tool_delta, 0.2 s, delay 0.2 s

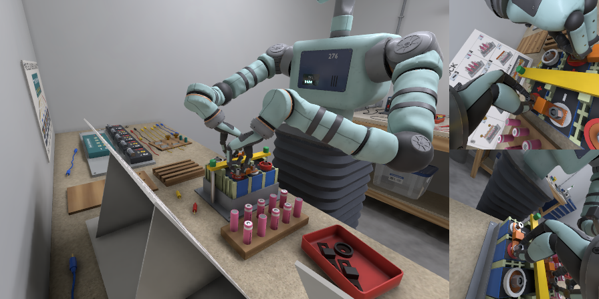R 26 257 668, 0 100 0, 99 -1 12, 3, tips 13 29 105, 13 51 105, 5 37 62. L 42 257 552, 0 100 0, 99 0 11, 4, tips 12 -27 104, 13 -51 105, 5 -36 62. Base. Camera 378, 1 34 94, 100 -2 0

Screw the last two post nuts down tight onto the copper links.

R500500500500500549497t502516494i502486495m500500496 L501500501499500554496t503486495i502512495m500500497 B500500500
